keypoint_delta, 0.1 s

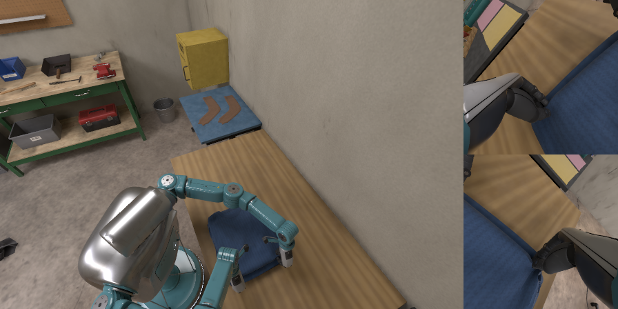R -1 1062 223, -13 94 32, 37 34 -86, 0, tips 15 41 125, 21 49 125, 4 47 125. L 199 1062 315, -15 92 36, -36 -39 85, 6, tips 15 -35 125, 22 -56 126, 5 -57 125. Base. Camera 1924, -1 75 67, 100 2 0

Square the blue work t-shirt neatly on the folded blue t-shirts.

R500501500t505539478i496474485m501486492 L501503497500497504495494516t500493499i500507499m500505500 B500500500
